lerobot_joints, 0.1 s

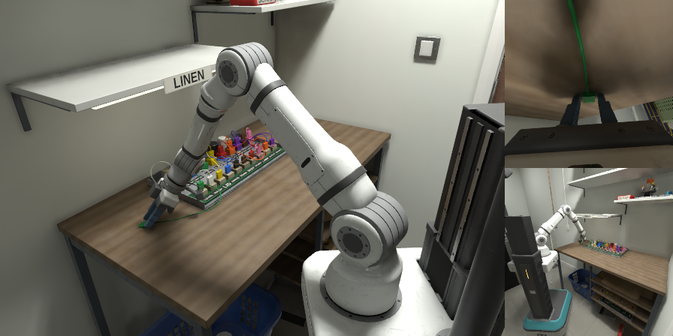R joints 43 45 102 73 36 -124, 592 -330 18, 61 20 -77, -30 95 1, 31. Torso joints 471. Base. Camera 268 553 651, 1 -88 -47, -100 1 -4
{"j1.pos": 43.4, "j2.pos": 45.0, "j3.pos": 101.5, "j4.pos": 73.3, "j5.pos": 36.0, "j6.pos": -123.8, "grip.pos": 28, "t1.pos": 471.2, "forward.pos": 0.0, "left.pos": 0.0, "turn_left.pos": 0.0}

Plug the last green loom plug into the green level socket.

{"j1.pos": 43.4, "j2.pos": 44.9, "j3.pos": 101.6, "j4.pos": 73.2, "j5.pos": 36.0, "j6.pos": -123.7, "grip.pos": 0, "t1.pos": 471.2, "forward.pos": 0.0, "left.pos": 0.0, "turn_left.pos": 0.0}
